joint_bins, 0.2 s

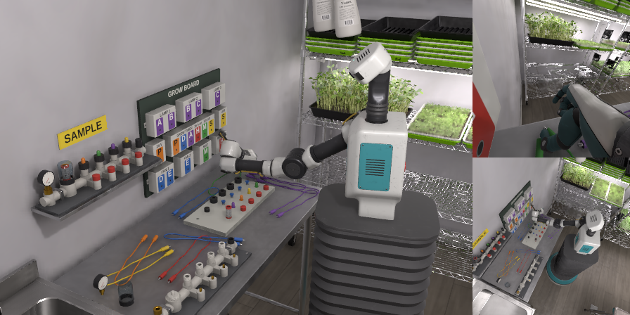R joints 48 11 38 -45 -94 137, 551 -504 21, 24 -46 -86, -73 -67 15, 39, tips 15 9 116, 15 84 116, 6 43 74, -10 40 66, -22 39 60. Torso joints 341. Base. Camera 38 1513 975, 24 -88 -40, -96 -26 0

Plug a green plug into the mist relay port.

127 126 127 127 129 131 106 128 128 128 128 128 128 128 128 128 128 128 128 128 128 128 128 128 128 128
